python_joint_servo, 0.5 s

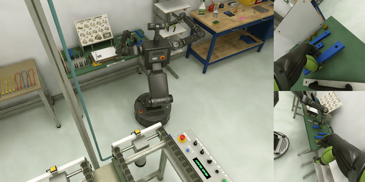R joints 129 79 -92 114 127 -84 -21, 341 -272 1168, 1 0 -100, 43 90 1, 51, tips 15 14 124, 21 79 125, 4 80 125, -13 80 121, -28 82 110. L joints 53 29 -39 80 75 -82 -39, 551 137 903, 0 0 -100, -33 94 0, 24, tips 17 -28 124, 21 -67 125, 4 -66 125, -13 -65 121, -27 -64 109. Torso joints 407. Base. Camera -1712 542 2442, 67 -13 -73, -20 -98 -1
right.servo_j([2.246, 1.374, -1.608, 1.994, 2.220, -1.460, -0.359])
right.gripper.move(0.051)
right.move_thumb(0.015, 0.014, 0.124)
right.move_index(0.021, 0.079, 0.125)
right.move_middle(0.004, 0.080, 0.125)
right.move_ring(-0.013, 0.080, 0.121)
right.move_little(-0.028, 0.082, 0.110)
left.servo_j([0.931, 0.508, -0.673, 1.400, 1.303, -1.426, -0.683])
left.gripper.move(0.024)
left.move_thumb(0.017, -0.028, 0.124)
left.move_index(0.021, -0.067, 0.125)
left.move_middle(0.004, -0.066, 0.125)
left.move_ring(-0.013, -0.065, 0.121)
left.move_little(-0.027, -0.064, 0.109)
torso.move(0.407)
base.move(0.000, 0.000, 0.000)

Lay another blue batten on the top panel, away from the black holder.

right.gripper.move(0.050)
right.move_index(0.021, 0.080, 0.125)
right.move_middle(0.005, 0.080, 0.126)
left.servo_j([0.988, 0.679, -0.558, 1.512, 1.475, -1.618, -0.711])
left.gripper.move(0.009)
left.move_thumb(0.014, -0.049, 0.117)
left.move_index(0.021, -0.055, 0.122)
left.move_middle(0.005, -0.060, 0.123)
left.move_ring(-0.012, -0.064, 0.121)
